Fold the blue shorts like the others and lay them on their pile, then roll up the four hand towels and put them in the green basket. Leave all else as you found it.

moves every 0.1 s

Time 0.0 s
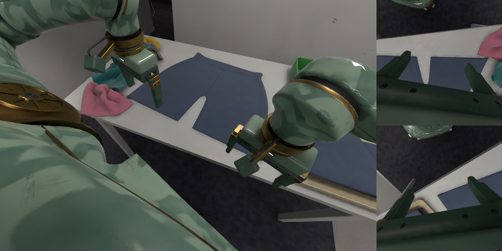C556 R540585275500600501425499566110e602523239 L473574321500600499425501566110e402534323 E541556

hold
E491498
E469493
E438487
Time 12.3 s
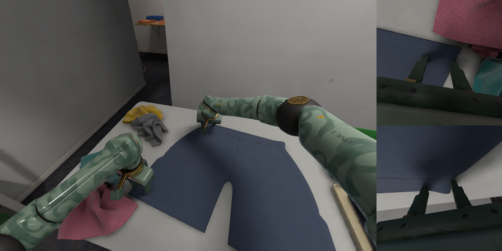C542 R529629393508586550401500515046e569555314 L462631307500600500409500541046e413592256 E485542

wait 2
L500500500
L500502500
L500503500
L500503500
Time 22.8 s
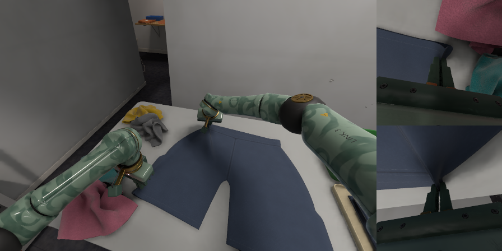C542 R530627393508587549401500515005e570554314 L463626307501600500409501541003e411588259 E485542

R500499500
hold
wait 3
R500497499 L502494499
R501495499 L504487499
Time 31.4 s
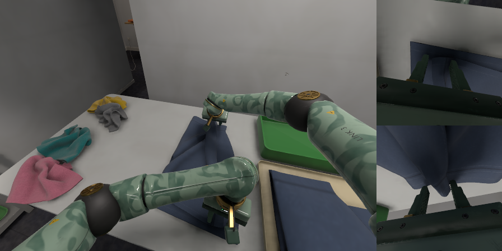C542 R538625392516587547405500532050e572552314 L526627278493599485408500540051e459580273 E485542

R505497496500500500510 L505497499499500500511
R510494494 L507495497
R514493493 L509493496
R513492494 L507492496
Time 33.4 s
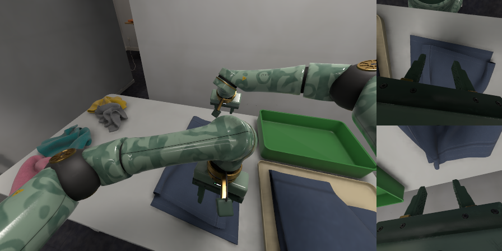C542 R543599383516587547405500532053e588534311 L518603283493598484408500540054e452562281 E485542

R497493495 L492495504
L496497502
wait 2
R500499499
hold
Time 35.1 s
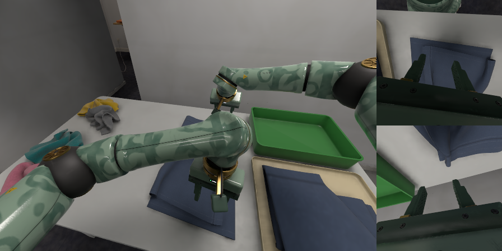C542 R543598382516587547405500532053e588533311 L517603283493598484408500540054e450561282 E485542

B498524437
B498526430
B499528427
B499529426
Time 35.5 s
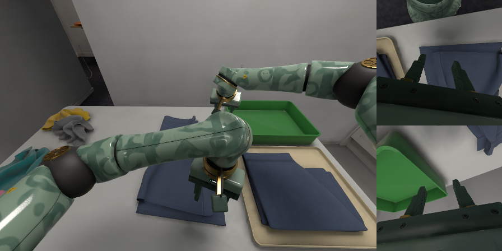C542 R543598382516587547405500532053e588533311 L517603283493598484408500540054e450561282 E485542

B499528429
B499525434
B498521443
B498517454
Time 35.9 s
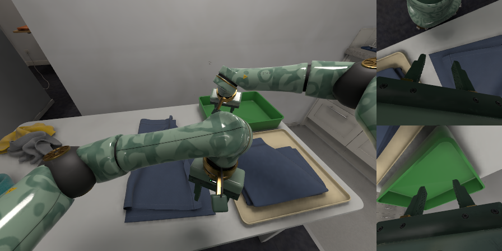C542 R543598382516587547405500532053e588533311 L517603283493598484408500540054e450561282 E485542

B499513468
B500507482
L500500500
hold
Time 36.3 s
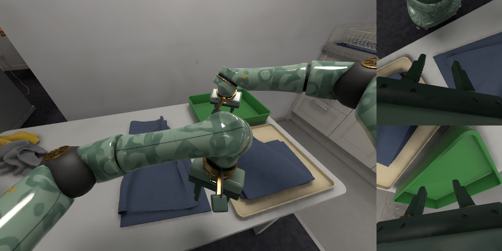C542 R543598382516587547405500532053e588533311 L517603283493598484408500540054e450561282 E485542

hold
hold
hold
hold
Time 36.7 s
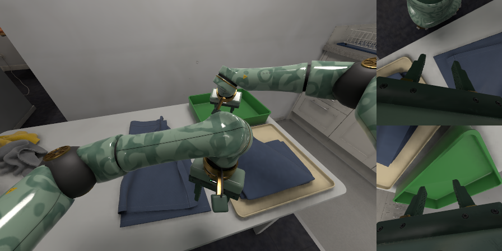C542 R543598382516587547405500532053e588533311 L517603283493598484408500540054e450561282 E485542

R497500495498499500500 L491500500501498500500
R494501490497497500500 L480500501501496500500
R490503485495495501500 L468501503502494500500
R489504481493494501500 L461502504502493500500e459504496
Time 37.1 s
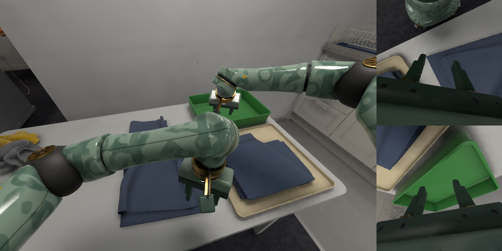C542 R541598378514589544404501528053e588533311 L509603284494599485406499535054e442561282 E485542

R487505478492494501500 L457502504502493500500e456506493
R487504478492494501500 L456502504503492500500e456504490
R487504478492493501500 L456502504503492500500e456502488
R488504478492493501500 L456502503502492500500e457502485
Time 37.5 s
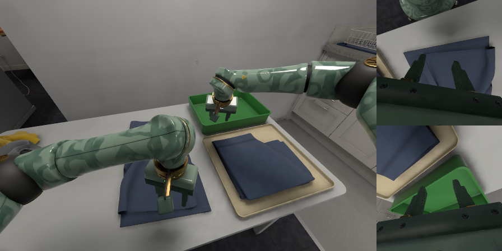C542 R535601369509593535402503518053e589533311 L491604286496599489403499524054e423563278 E485542

R488505478491494501500 L456502504502492500500e459503483
R487505479492494501500 L456502504503492500500e460503480
R487505478492494501500 L455502504503492500500e462502478
R488504478492494501500 L455502504502492500500e464502476
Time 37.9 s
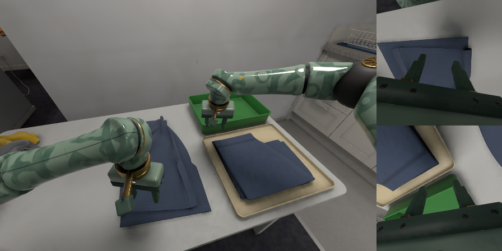C542 R530603360505597524400503509053e588533311 L472605288499600493401499513054e405564269 E485542

R488504478492493501500 L456502504502492501500e467503474
R487504478492493501500 L456502504502492501500
R488504478492494501500 L456502504503492500500
R488504478491494501500 L456502503503492500500
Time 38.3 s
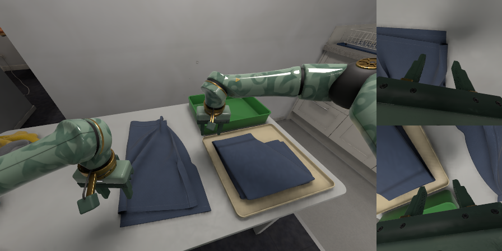C542 R525605351502599513400502498053e586534312 L453606290500600496400500501054e391566257 E485542

R488504478492493501500 L457502503503492500500e476503470
R488504479492494501500 L458501504502492500500e480503471
R491503483494495500500 L466501503502494501500
R494501488496497500500 L476501502502496501500
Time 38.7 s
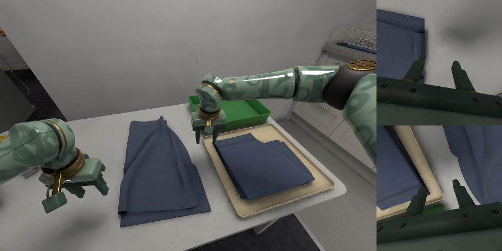C542 R520607342500600502401501489053e584535312 L436607292500600500401500490054e382566245 E485542

R497501493497498500500 L489501500
L497500500500499500500
L500499500
hold
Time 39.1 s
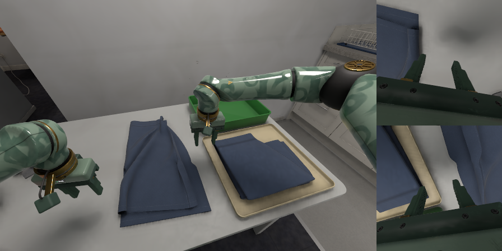C542 R519607341500600500401500487053e583535313 L433607292500600500401500488054e381566243 E485542

R499499499
R494501496501499500500
R487503491501498500500
R479505486500497501500
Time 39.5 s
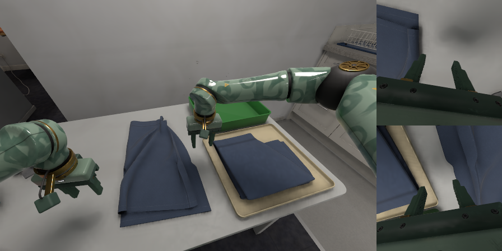C542 R515608338500600500401500486053e581535313 L433607292500600500401500488054e381566243 E485542

R473508483500495501500
R472512483500494500500
R474514484500495500500
R476516485500495501500
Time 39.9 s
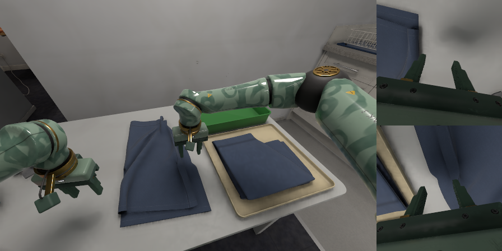C542 R503614331500600500402500478053e572538315 L433607292500600500401500488054e381566243 E485542

R478518486500495501500
R479520487
R481522488
R486520491
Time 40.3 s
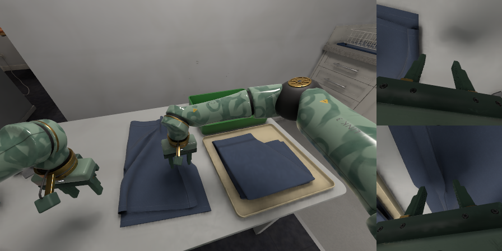C542 R495623326500600500403500475053e563544316 L433607292500600500401500488054e381566243 E485542

R492515495
R496508497
hold
hold
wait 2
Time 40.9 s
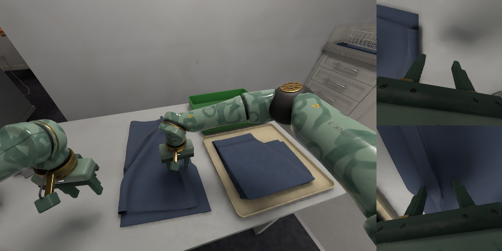C542 R493626325499600500403499475053e561547315 L433607292500600500401500488054e381566243 E485542

R500501500
R500503500
R500503500
R501503499
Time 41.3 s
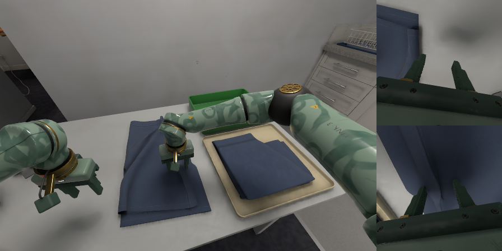C542 R493627326499600500403499475053e560548315 L433607292500600500401500488054e381566243 E485542

R501503499
R500503499
R500503499
R500503499
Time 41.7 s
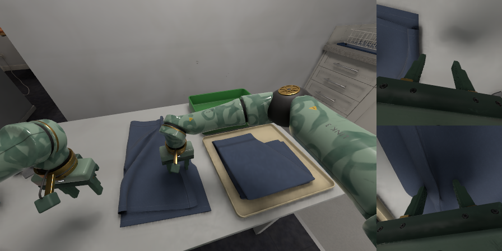C542 R493629325499600500403499475053e560549315 L433607292500600500401500488054e381566243 E485542

R500503500
R500503500
R500503500
R500499500
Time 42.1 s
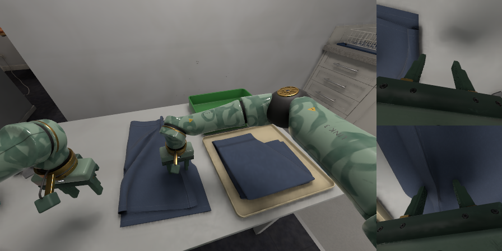C542 R493630326499600500403499475053e560550315 L433607292500600500401500488054e381566243 E485542

hold
hold
hold
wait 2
R501500500501500500493
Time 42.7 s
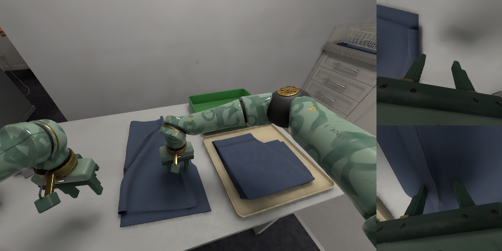C542 R493629326499600500403499475053e560549315 L433607292500600500401500488054e381566243 E485542

R502499500501500500490
R503499500500500500490
R503500500500500500490
R502500499500500500490
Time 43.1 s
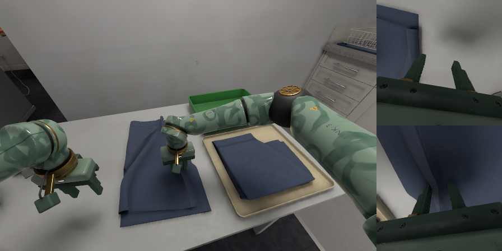C542 R494629326499600500403499475032e561549315 L433607292500600500401500488054e381566243 E485542

R502500499500500499490
R502500500500500499490
R502500500500500500490
R502500500500500500490
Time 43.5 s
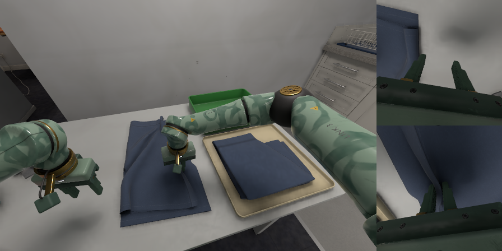C542 R494629326499600500403500475013e561549315 L433607292500600500401500488054e381566243 E485542

R502500500500500500493
R502500500500500500493
hold
R502500500
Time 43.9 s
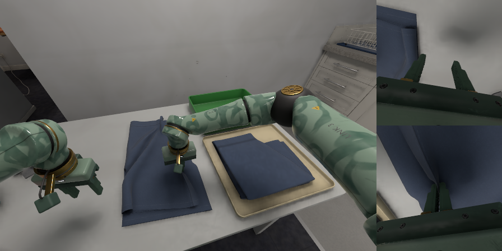C542 R495629326499600500403499475004e562549315 L433607292500600500401500488054e381566243 E485542

hold
hold
hold
R500497500
R500493500
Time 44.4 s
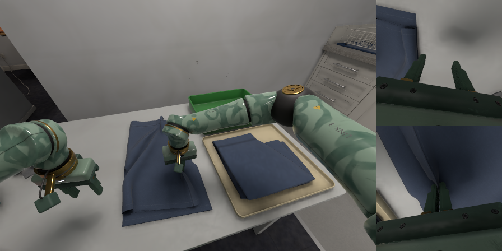C542 R495628326499600500403500475004e562548315 L433607292500600500401500488054e381566243 E485542

R500490499
R501490499
hold
R500498500
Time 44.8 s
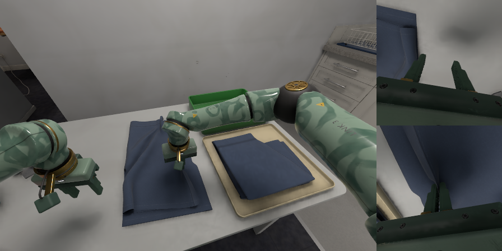C542 R495625326500600500403500475004e563546315 L433607292500600500401500488054e381566243 E485542

hold
hold
R502498499
R505496498
R508495497
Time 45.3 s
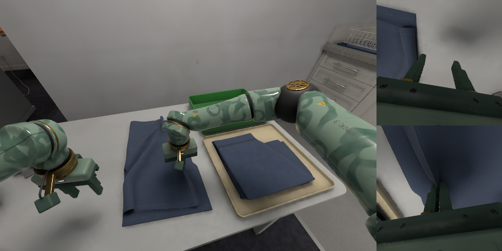C542 R496625325500600500403500474004e564546315 L433607292500600500401500488054e381566243 E485542

R509496496
R509497495
R510497496
R510498496
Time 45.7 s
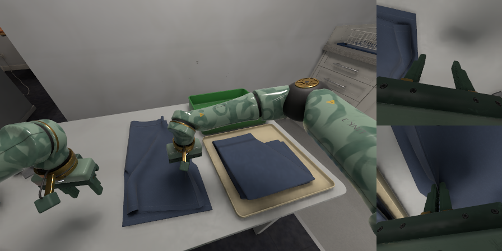C542 R500623324499600500403499475004e568545315 L433607292500600500401500488054e381566243 E485542

R509500496
R509502496
R509503496
R509504496
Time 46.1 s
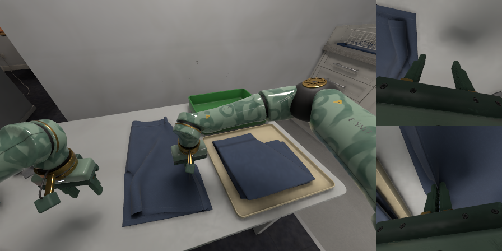C542 R504624322499600500403500474004e572545315 L433607292500600500401500488054e381566243 E485542

R509506496
R507505497
R505504498
hold
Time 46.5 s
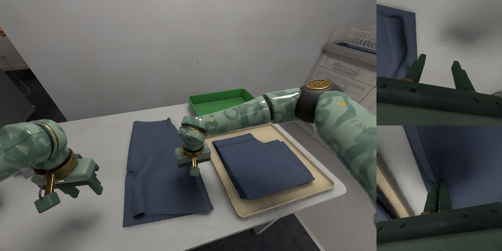C542 R507626321499600500403500475004e574546315 L433607292500600500401500488054e381566243 E485542

hold
hold
hold
L500499500500504500500
L501499500500508500503
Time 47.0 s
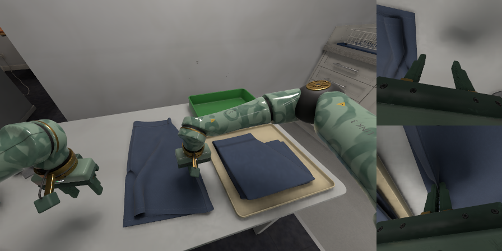C542 R507627321499600500403500475004e574546315 L433607292500600500401500490054e381566243 E485542

L502500500500512500500
L503500500500515500500
L503500501500517500500
L504500501500517500500
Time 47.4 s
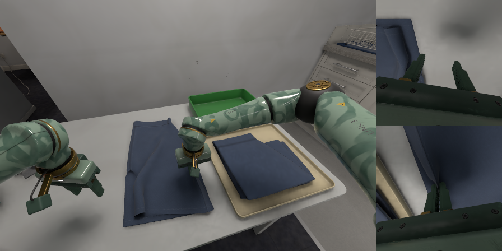C542 R507627321500600500403500475004e574546315 L434607293501600500401501511057e382567244 E485542

R501500499 L506501501500517500500
L507501501500517500503e506508505
L508501501500517501500e507508505
L509501501500517501500e507507506
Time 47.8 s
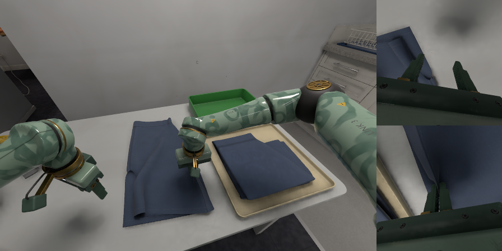C542 R507627321500600500403500475004e574546314 L436608293500600500407500536060e384570246 E485542

L510501501500517500500
L510502502500517500500
L511502502500516500500
L512502502500516500503
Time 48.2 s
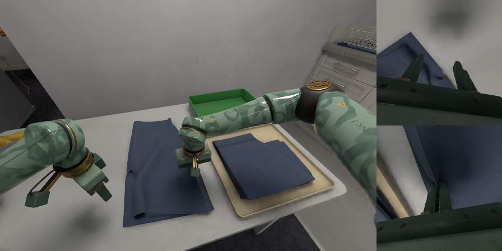C542 R507627321500600500403500475004e574546315 L441609294500600500419500558060e387572249 E485542

L513502502500517500500
L513502502500517500500
L513503502500517500500
L514503502500517500500
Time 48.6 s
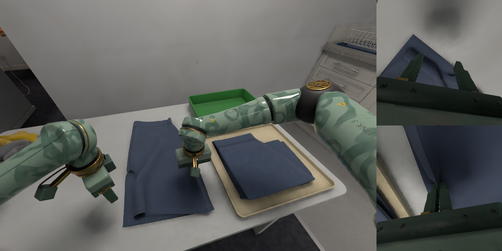C542 R507627321500600500403500475004e574546315 L446610295500600500436500577063e391575252 E485542

L515503503501517500500
L515504503501517500500
L515504502500517500500
L516504502500517500503e510501509
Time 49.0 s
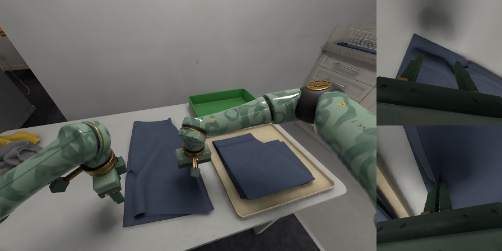C542 R507627321500600500403500475004e574546315 L453612297500600500458500591063e397578255 E485542

L516504503500517500500
L516504503500516500500
L516506503500515500500
L518507503500513500500e512503508
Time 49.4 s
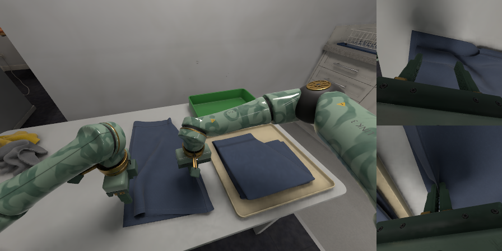C542 R507627321500600500403500475004e574546315 L459614298500600499481501598066e402580259 E485542

L522513503501508500500
L525519504
L523525503
L518527502
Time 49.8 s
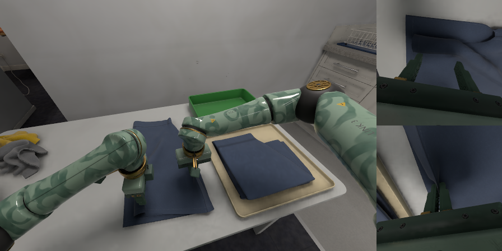C542 R507627321500600500403500475004e574546315 L469622300500600500488500599066e410585261 E485542

L510524501
L504517500
L501509500
hold
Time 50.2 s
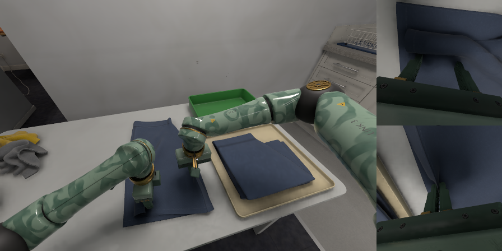C542 R507627321500600500403500475004e574546315 L472630300500600500488500599066e414590259 E485542

hold
L500499499
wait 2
L497500499
L494500498
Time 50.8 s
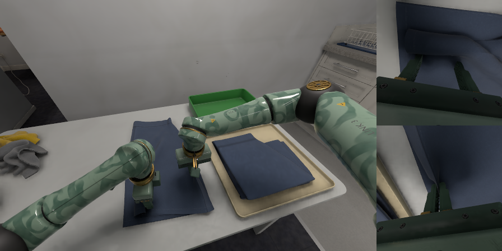C542 R507627321499600500403500475004e574546315 L471630300500600500488500599066e414590258 E485542

L491500497e495502495
L489499497e494502494
L488500497
L487500497
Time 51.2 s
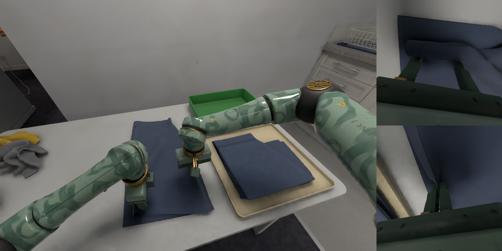C542 R507627321499600500403500475004e574546315 L467630299500600500488500599066e411591256 E485542

L487500497499499500500
L487500496
L488500496
L488500496
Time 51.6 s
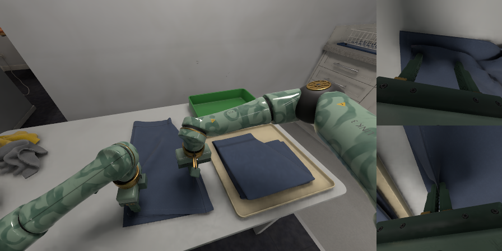C542 R507627321499600500403500475004e574546315 L461630298500600500487500599066e406591253 E485542

L488500497
L487500497
L487499497
L487499497
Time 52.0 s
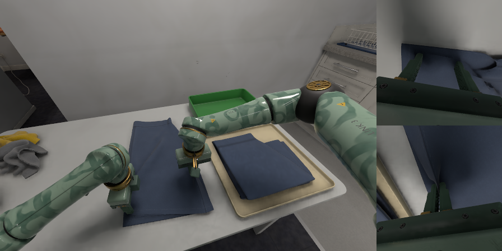C542 R507627321499600500403500475004e574546315 L456630297500600500487500599066e402590250 E485542

L488500497e494502492
L488500497e494502491
L488500497
L487499496
